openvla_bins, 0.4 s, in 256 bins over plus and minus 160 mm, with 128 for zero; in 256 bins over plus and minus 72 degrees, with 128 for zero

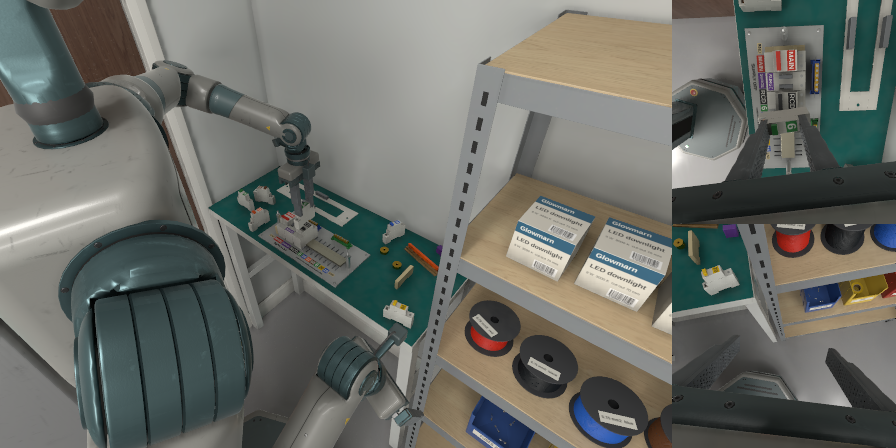R 118 322 767, 39 44 81, 51 63 -58, 128. L -97 -51 1167, 4 76 65, 58 -55 60, 43. Base. Camera 883, -5 -75 -66

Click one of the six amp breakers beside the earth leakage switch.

128 128 128 128 128 128 255 135 162 154 128 131 130 63 128 128 128
